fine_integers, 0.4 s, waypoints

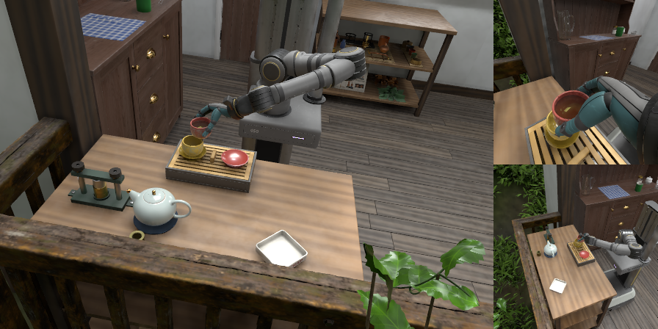R 348 -197 148, 40 -57 -72, -82 -57 0, 61, tips 12 -1 105, 18 73 106, 4 73 106. Base. Camera 1304 36 768, -79 -7 -61, -15 98 9
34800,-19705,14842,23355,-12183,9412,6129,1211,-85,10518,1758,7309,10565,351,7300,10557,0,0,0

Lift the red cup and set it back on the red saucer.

34795,-19702,14767,23809,-12410,8731,4637,1305,1181,10624,1743,6397,10515,342,6751,10472,-1,17,-1
